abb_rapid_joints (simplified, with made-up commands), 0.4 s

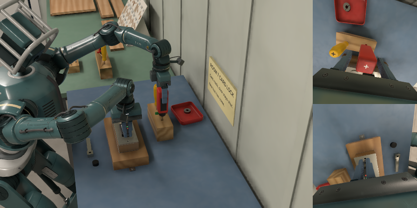R joints 114 28 -104 103 -70 83 -35, 423 -80 970, 0 0 -100, -96 -28 0, 8. L joints 114 16 -104 65 -66 94 -117, 548 94 1035, 0 0 -100, 28 -96 0, 74. Torso joints 323. Base. Camera 621 -1318 1932, -6 83 -55, 100 5 -2
T_ROB_R: MoveAbsJ [114.1,28.0,-104.4,103.5,-70.0,82.8,-34.8], v10, fine, tool0;
T_ROB_R: g_MoveTo 8.3;
T_ROB_L: MoveAbsJ [113.8,16.3,-104.0,64.6,-66.3,93.7,-117.2], v10, fine, tool0;
T_ROB_L: g_MoveTo 74.2;
Set_torso [322.9];
Set_base [0.0,0.0,0.0];

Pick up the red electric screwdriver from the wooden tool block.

T_ROB_R: MoveAbsJ [113.1,27.1,-104.8,103.7,-70.9,81.8,-33.7], v30, fine, tool0;
T_ROB_R: g_MoveTo 7.4;
T_ROB_L: MoveAbsJ [111.2,17.2,-104.7,67.2,-68.0,90.5,-116.1], v80, fine, tool0;
Set_base [-0.1,-0.1,0.0];
